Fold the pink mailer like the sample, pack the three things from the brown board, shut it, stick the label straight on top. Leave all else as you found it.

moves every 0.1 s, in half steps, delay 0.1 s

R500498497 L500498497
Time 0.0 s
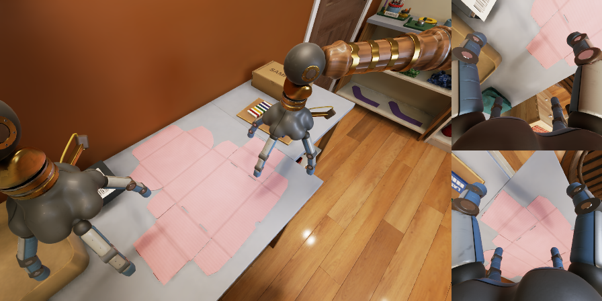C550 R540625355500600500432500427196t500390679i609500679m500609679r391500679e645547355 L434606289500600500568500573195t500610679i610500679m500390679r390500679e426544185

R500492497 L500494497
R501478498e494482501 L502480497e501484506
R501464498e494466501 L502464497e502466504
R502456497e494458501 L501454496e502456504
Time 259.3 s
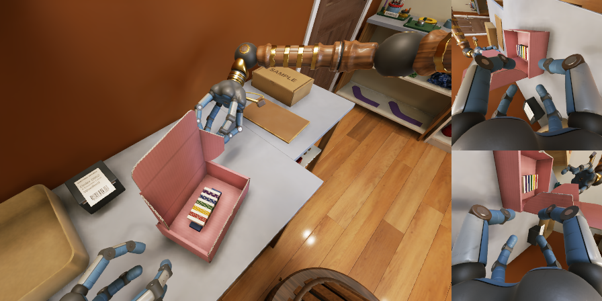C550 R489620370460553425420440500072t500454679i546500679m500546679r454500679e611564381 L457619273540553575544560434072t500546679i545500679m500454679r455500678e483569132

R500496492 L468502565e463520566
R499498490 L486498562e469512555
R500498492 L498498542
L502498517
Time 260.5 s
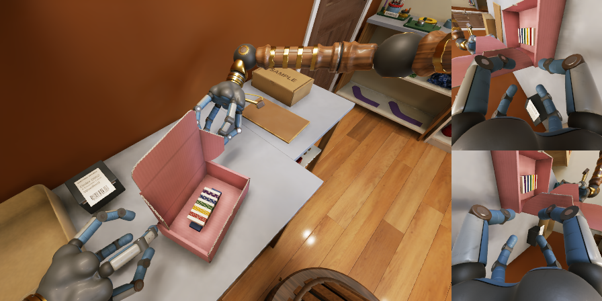C550 R488621368460553425420440500072t500454679i546500679m500546679r454500679e612564381 L449621289540553575545560434072t500546679i545500679m500454679r455500678e473572147

R504498499
hold
R503498494 L504498502
R505498485e501498501 L508498506
R507498475e508498503 L515498511
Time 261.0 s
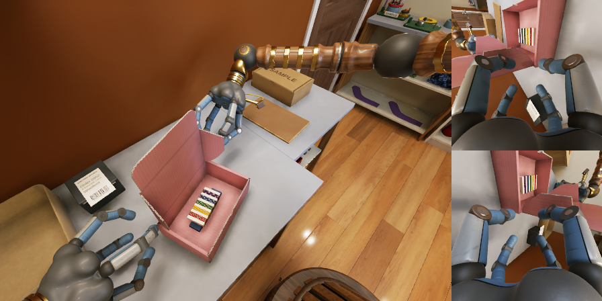C550 R488620367460553425420440500072t500454679i546500679m500546679r454500679e612565381 L449621290540553575545560434072t500546679i545500679m500454679r455500678e473572147

R508498471e510506499 L516498512
R507498469 L515498513
R500498470500502500500 L516498518
R493498471 L517498522
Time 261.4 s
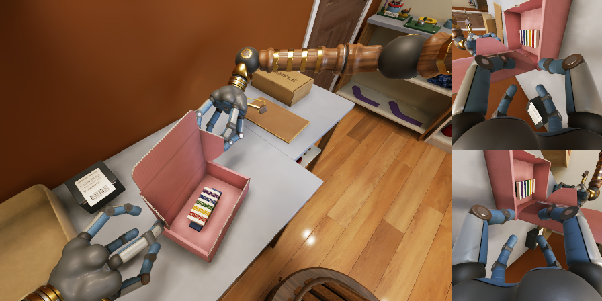C550 R489620361460553426420440501072t500454679i546500679m500546679r454500679e616566381 L452621293540553575545560434072t500546679i545500679m500454679r455500678e473572148

R490500474 L517498525
R488500475 L515498525i501499500e485498522
R485498478 L510498526
R487498482 L508498523
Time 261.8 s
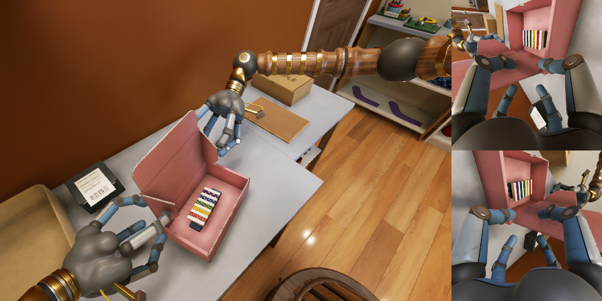C550 R486620356459553426420440501072t500454679i545500679m500546679r454500679e615567380 L455620298541553575545560433072t500546679i545500678m500454679r455500678e471573151

R493498490 L507498513i502499501
R501498499 L503498500500500500500i502499501
R510498505 L502498490i502499501
R514498509e501494504 L501498486
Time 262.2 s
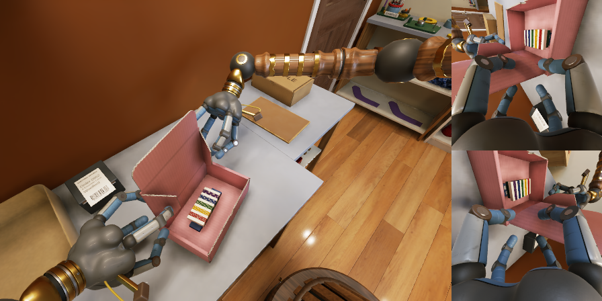C550 R485620354459553426420440501072t500454679i545500679m500546679r454500679e613567380 L455621300541553574544560433072t500546679i546500679m500454679r455500678e470573153

R515498511 L501498483
R514498512 L499498484
R512500510 L498498486
R511498509 L498498489i499500500
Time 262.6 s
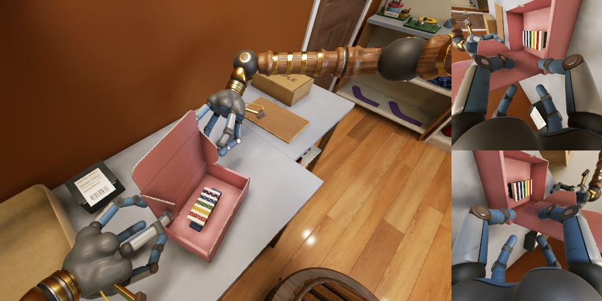C550 R487620357459553426420440501072t500454679i545500679m500546679r454500679e615567381 L455620297541553575545560433073t500546679i546500679m500454679r455500678e472573150

R507498507 L498500491
R507498507 L498500491
R507500507 L498498491
R508500512 L495496488
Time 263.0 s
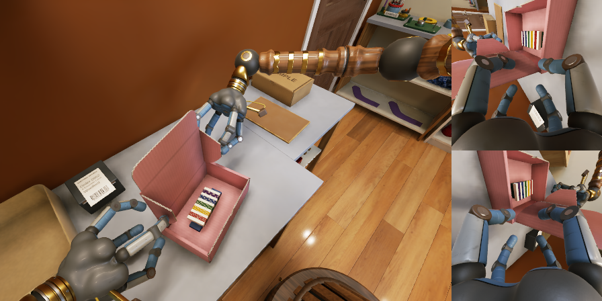C550 R488620358459553426420440501072t500454679i546500679m500546679r454500679e616567381 L453621294541553575544560433073t500546679i546500679m500454679r455500678e472573149

R510498520 L488498481e497492497
R513498526 L485498478
R509498516 L492498486
R504498504
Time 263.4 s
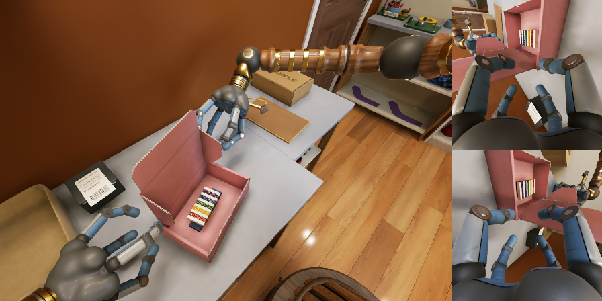C550 R490621363459553426420440501072t500454679i546500679m500546679r454500679e617566381 L451620291541553575544560433073t500546679i545500679m500454679r455500678e473572147

L503498500
hold
R505488506t500504500i496500500m500497500r503500500 L504500499499500501500t500496500i495500500m500504500r503500500
R517456528t500505500i495500500m500496500r504500500e504476516 L507502496497500503500t500490500i490500500m500509500r509500500
R525424542503500500500t500505500m500495500r504500500e513454529 L510504496496500504500t500488500i487500499m500512500r511500500
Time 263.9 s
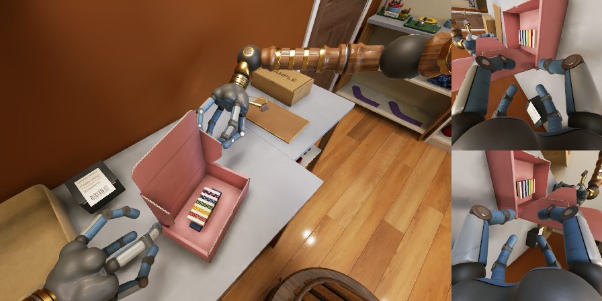C550 R491619364459553426420440501069t500456679i544500679m500545679r455500679e617566381 L451621290540554574544560433069t500544679i544500679m500455679r456500678e473572147

R517408533512500495500t500505500i495500500m500496500r504500500 L511506498494500503500t500488500i487500499m500512500r511500500
R505408514519498488500t500505500i495500500m500496500r504500500 L511506498494500503500t500488500i487500500m500512500r511500500
R496408501526498484500t500505500i495500500m500496500r504500500e486408535 L507506496494500503500t500490500i490500500m500512500r511500500
R489408494530500483500t500505500i495500500m500496500r504500500e479394533 L504504496t500495500i495500500m500505500r505500500
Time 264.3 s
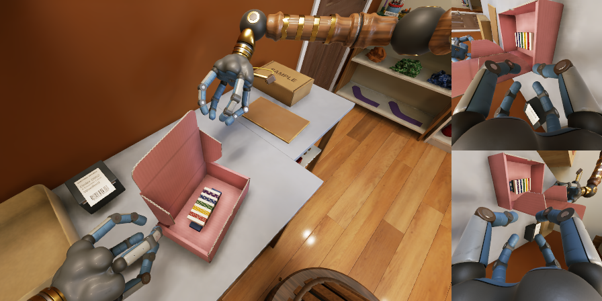C550 R493600371463563432416445495058t500463679i538500679m500540679r460500679e620553388 L453623290539557572543558431040t500529679i529500679m500469679r469500679e472570146

R486406491532500484500t500505500i495500500m500495500r504500500e468388527 L506502497497500503500t500497500i497500500m500505500r505500500
R488408490532498484500t500505500i495500500m500495500r504500500e460388518 L507502496t500497498i496500498m500504498r503500498
R488414487529498484500t500505500i495500500m500495500r504500500e451392509 L507502496497500503500t500499500i499500500m500501500r501500500
R484420480525500485500t500505500i495500500m500495500r504500500 L506502497m500501500r501500500
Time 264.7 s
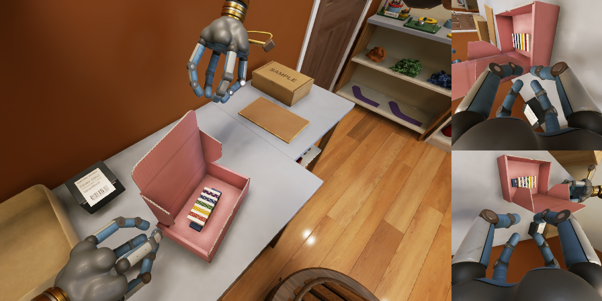C550 R490580369473582449410459483046t500469679i533500679m500534679r465500679e615528395 L453624289538559571542557429028t500523678i523500678m500476678r475500678e472569146

R476434465520500490500t500505500i495500500m500495500r504500500 L507502499496500501500r501500501
R471450448514498492500t500505500i495500500m500495500r504500500 L507504499496500501500
R465464432509500495500t500505500i495500500m500495500r504500500e441458483 L507504499497500503500
R461476422506500497500t500505500i495500500m500495500r505500500e439468480 L509502498497500503500
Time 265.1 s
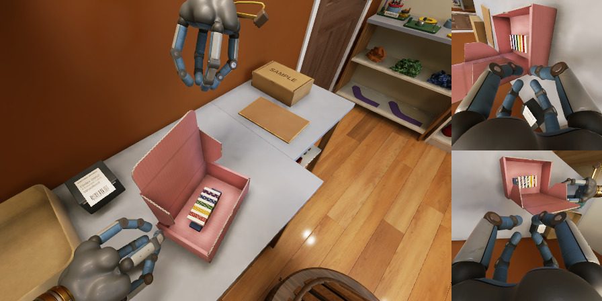C550 R484568361480590461407469478035t500475679i527500679m500529679r469500679e605511394 L454625289538562569542555428029t500524679i524500679m500476679r476500679e471568145

R460486418t500505500i495500500m500495500r505500500e440486479 L507502496497500503500
R461494419t500505500i494500500m500495500r505500500e446500479 L506504497496500501500
R463504428t500505500i494500500m500495500r505500500e451506480
R469516436t500506500i494500500m500495500r505500500e454508480 L506500500499500501500
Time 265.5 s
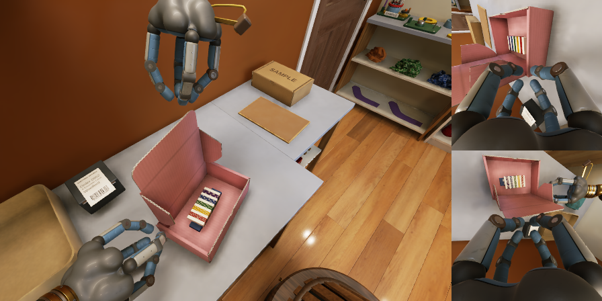C550 R475565343481591463407471477023t500481679i521500679m500523679r474500679e593506390 L455626288537564567541554426029t500524679i524500679m500476679r476500679e470566145

R474522445t500506500i494500500m500495500r505500500
R479520454t500506500i494500500m500494500r505500500
R493514474t500506500i494500500m500494500r505500500
Rt500506500i493500499m500494500r505500500
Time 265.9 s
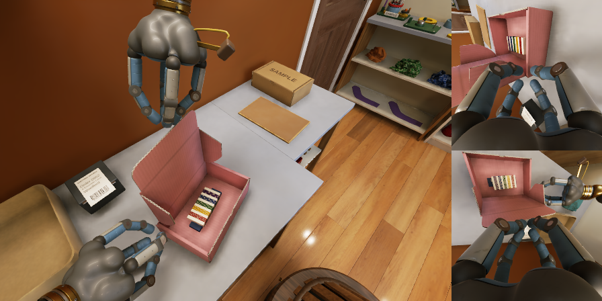C550 R469570332481591463407471477010t500488679i515500680m500518679r480500679e584508386 L455626288537564567541554426029t500524679i524500679m500476679r476500679e470566145

Rt500506499i493500499m500494499r505500500
R504498502i493499499m500494500r506500500
Ri493499498m500494499r506500499 L503500503t500496500i496500500m500504500r504500500
R501502499m501493499r506500499 L507506507t500495500i495500500m500505500r505500500
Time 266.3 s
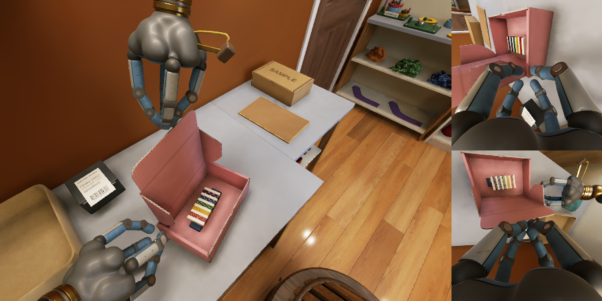C550 R469570332480591463407470477002t500491680i512501681m499513680r485500680e584508386 L455626288537564567541554426028t500524679i524500679m500476679r476500679e470567145

R503504500r507500499 L509510513t500495500i495500500m500505500r505500500
R504504502r507500499 L512512516t500495500i495500500m500506500r505500500e495504518
R504502502t500503498i494500497 L512512516i497500499m500503499e495502518
R504502499t500506496i490500494m500491495r508500495 L509512513t500492496i488500494m500512494r512500494
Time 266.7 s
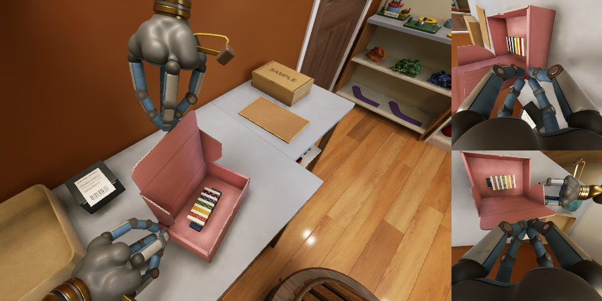C550 R469571332480591463407470477001t500491681i512501682m500511681r487500681e584509386 L457629291537564567541554426016t500518679i518500679m500482679r482500679e470568147

R504502499t500506497i490500495 L508512512t500498500i497500500m500503500r503500500
R503502500t500506497i490500495 L508512512t500493496i490500495m500510495r510500494
R503502500t500506497 L509512510t500503501i504500502m500496502r496500502
Ri490501495r508501496 L507512507t500502501i502500501m500498501r498500501
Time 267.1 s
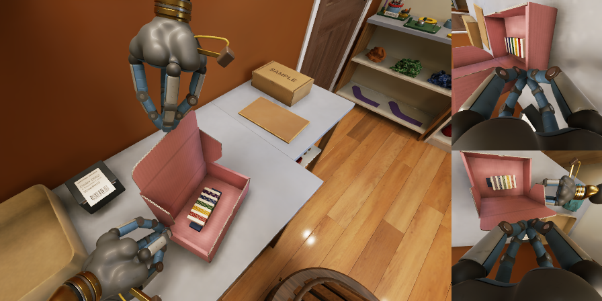C550 R469572332480591463407470477000t500491680i512500681m499510680r487499680e584509386 L458632294537564567541554426005t500513677i512500677m500488677r488500677e469569150

R504500499 L506514503t500502502i503500502m500497502r497500502
Ri491501495r507501496 L504514502r499500502
R503500500t500505497 L504514502
hold
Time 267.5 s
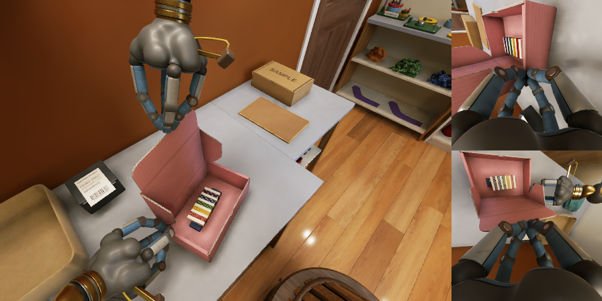C550 R469572332480591463407470477000t500491680i512501681m499510680r487500680e584509386 L458634294536564568541555427011t500515679i516498679m502484679r485500679e470571151

Rm500493496 L506512503i498503500m497501500
Lm496502500
Ri492501495 Li497504500m495502500
Rt500504497m500493496r507501496 Li496505499m494502500
Rm499493496 Lm494502500
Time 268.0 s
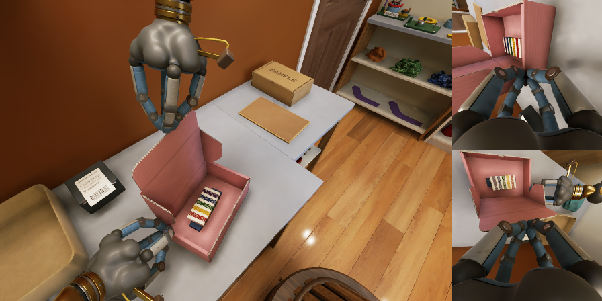C550 R469573332480591463407470477000t500491680i512501681m499510680r487500680e584510386 L458634294537563568541555427011t500515679i517497680m503484679r485500679e471571151

Ri492501496 Li495506499m493502500
Li495506499m493502500
Ri492502496 Li495506498m492502500
Lm492502499
Rr506501496 Li495507497
Rm500494496 Lm492502499
R504502502i493501496 Li495507497m491502499
R504508502 Li495507497
R503512500r506501497
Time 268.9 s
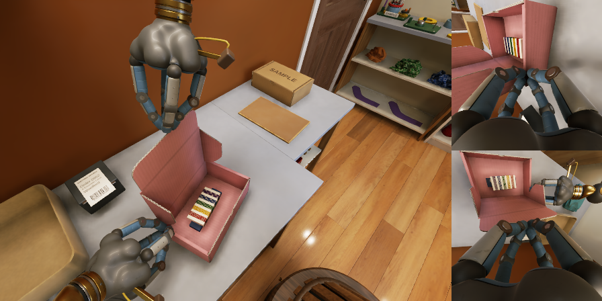C550 R469573332480591463407470477000t500491679i512502681m498510680r486500679e584510386 L458634294537563568541555427010t500515679i516499679m502485679r485500679e471572151

R503512500 Li495508497
R509508498t500503497 Li494508497m490502500
R516506494t500504497i492501495m500492495r508500496
R519504491t500506496i488500493m500489493r511500494
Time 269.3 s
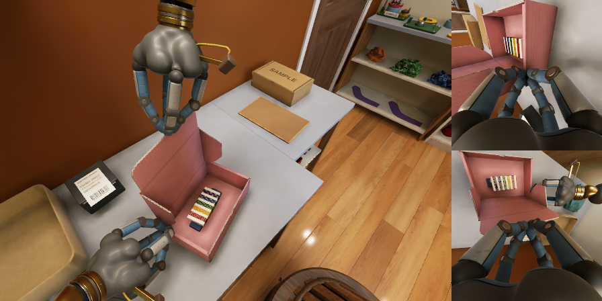C550 R469575332480591463407470477000t500492678i512502680m498510679r487500679e584511386 L458634295537563569541555427010t500515679i516499679m502486679r485500679e471572151

R520504492t500517490i472500482m500474483r525501484 Lm489501500
R519506491t500526482i460499469m501461470r538501471e510498505 Lr500499499
R516506494t500527481i458499467m501459468r539501469 Lm489500499
R513508493i457498467 Lm488500499
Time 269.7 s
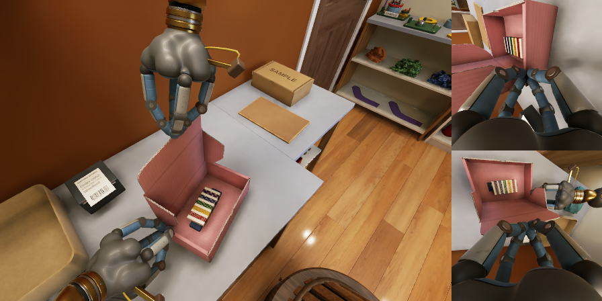C550 R473576330480591463407470477000t500494677i510503679m498509679r489499678e587511387 L458634295536563569541555428009t500515679i515499679m502486679r485501679e471572151

R514508492t500526482 Li494508496
R514510492r539500470
R513512493t500527481i457498466 Li494509497
R513514493 Lm488500500r500500501
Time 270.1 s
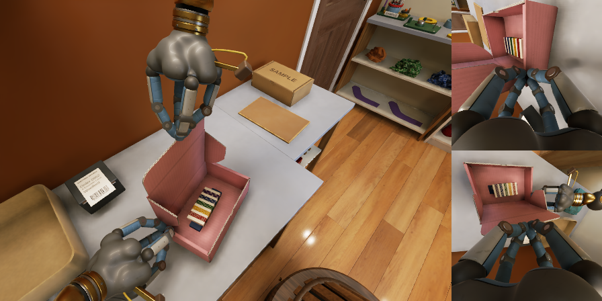C550 R476576328480591463407470477000t500495677i510503680m498509679r489500678e589511388 L459634295536563569541555427010t500515679i515499679m501486678r485500678e471572151

R513516493t500527481i456497466m502458467
R514518492r539500469
R514522492 Li494510497
R514524492i456497465 Lm487501500
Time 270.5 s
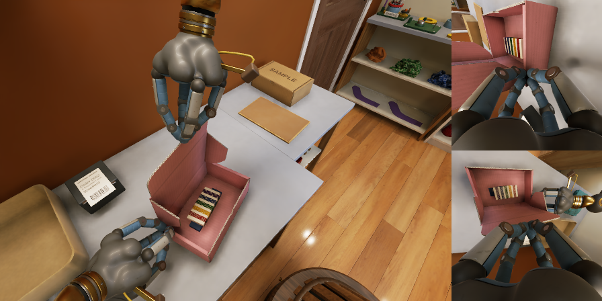C550 R479576327480591463407470477000t500495678i510503681m498509680r489500679e591511389 L459634295536563569541555427010t500515679i515499679m501485679r485500679e471572151

R513526491 Lr501500500
R512528492r540499469
R509530495e504508502
R506532495 Li494510497
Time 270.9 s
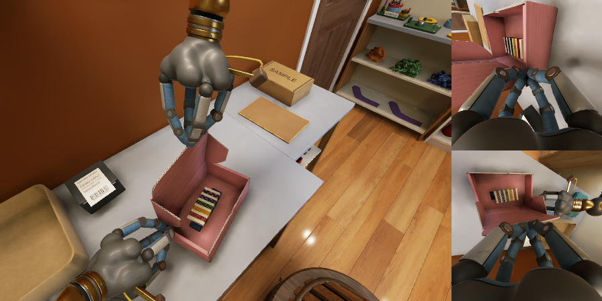C550 R482577325480591463407470477000t500495678i510503681m498510680r489501679e593512390 L459634295536563569541555427010t500515679i514499679m500485679r485500680e471572151

R504532496
R503526497 Lr502499499
Lm487500500
Li495510497
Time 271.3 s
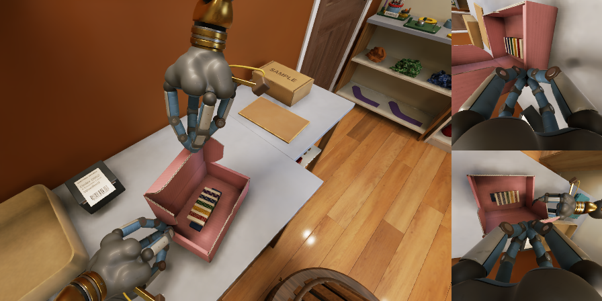C550 R483581325480591463407470477000t500494679i510502681m499509680r489500679e593513390 L459634295537563568541555427010t500515679i515500679m500486679r485500679e470572151

hold
R501508499
R503510497t500523483i462498471m502465472r534500474 Lm487499499r502499498
R507514496t500508492i482498486m502483487r517500488
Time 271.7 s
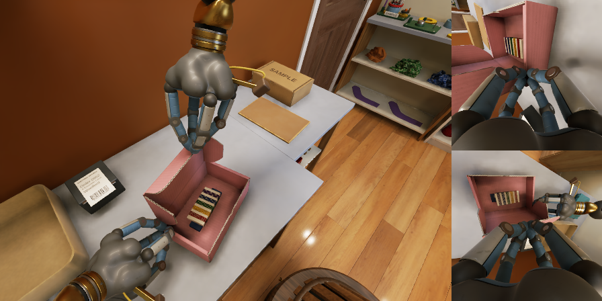C550 R483581324480591463407470477000t500494679i510502681m498509680r489500679e593513390 L459634295537563569541555427010t500515679i515500679m500486679r485501679e470572151

R509516495t500494499i502498496m502503497r499500498
R510518496t500490500i507498498m501508499r495500500 Li495511497
R510518496t500492501i505499499
R510520499t500492502r496500501
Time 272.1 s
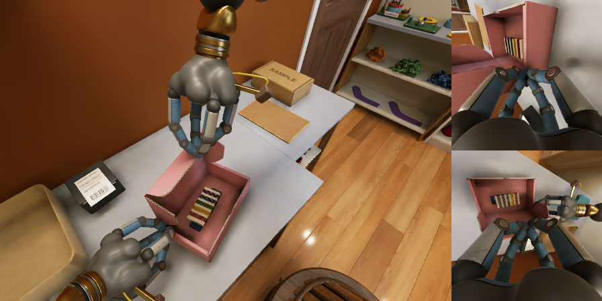C550 R484584323480591463407470477005t500489677i515501678m500513678r486500678e594514390 L459634295537563568541555427011t500515679i514500679m500485678r485500678e470572151

R510522499t500493503r497500501 Lr501498500
R510522499t500493503
R508522500t500494503
R507526502t500495503r497499502 Lm488501500
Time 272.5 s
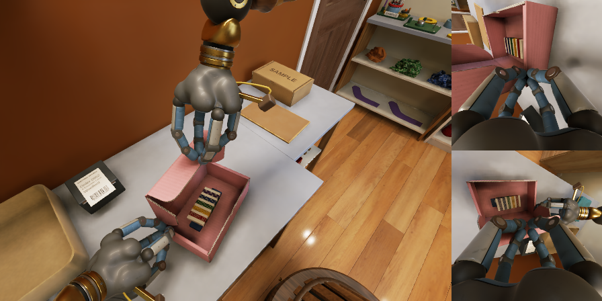C550 R486588322480591463407470477013t500484678i516500679m500517678r484500678e595517390 L459634295537563568541555427011t500515679i514500679m500485678r486500678e470572151

R506528500e503512500 Li495511497
R506528500t500497502e503510500 Lr501498500
R503526500e499512499
R500528503t500499500r495499503e499514499 Li496511497
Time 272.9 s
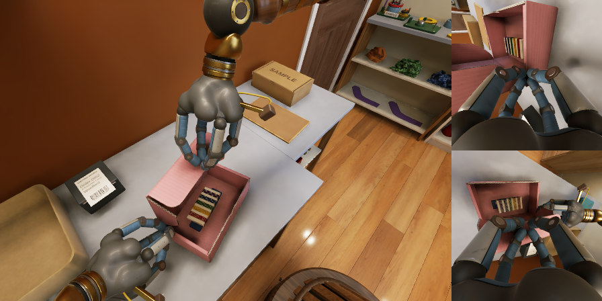C550 R487593322480591463407470477017t500480680i516500679m500517678r486500678e596519390 L459634295537563569541555427010t500515679i515500679m500485679r486501678e471572151

R498528504t500502499r494499503
R496526504t500503498 Lr500497501
R497518503t500503499r492499504 Li495511498
R500510503t500502499
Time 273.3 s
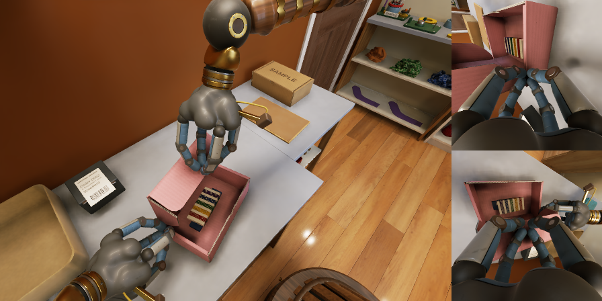C550 R486598323480591463407470477016t500482679i516500679m500517678r486500677e595522390 L459634295537563569541555427010t500515679i515500678m500485679r486501679e471572151

R503494500r491500504 Lm488501500
R503478500r491499504 Lr499497500
R504466502r491499504
R504464502
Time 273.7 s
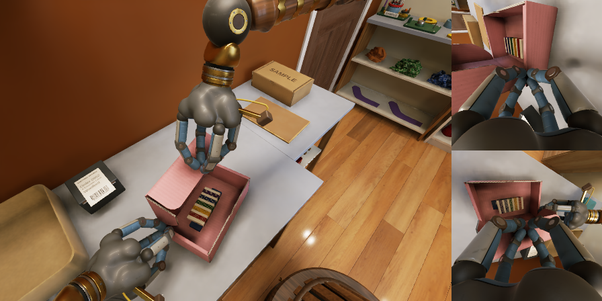C550 R486595322480591463407470477014t500483679i516500679m500517678r483500679e595521390 L459634294537563568541555427010t500515679i515500679m500485679r486500679e471572151

R504466502e499478501
R501470501r496499502 Li495510497r499498500
R497472503 Lm489501499
R494476505r499499500
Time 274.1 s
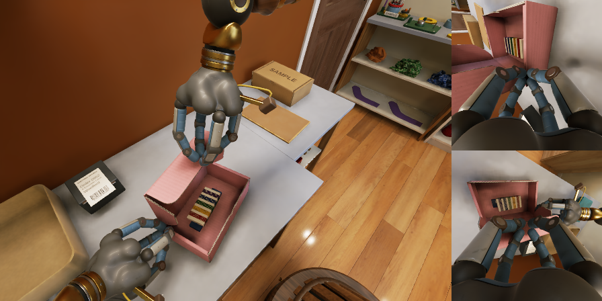C550 R486588322480591463407470477014t500483679i516500679m500517678r479500681e596517391 L459634294537563569541555427010t500515679i515500679m500485680r485499679e471572151

R494478505r500499499
R496478504r501500499 Lm489501499
R496472504r503500499
R497466503r504501498e497480500 Lr499499501
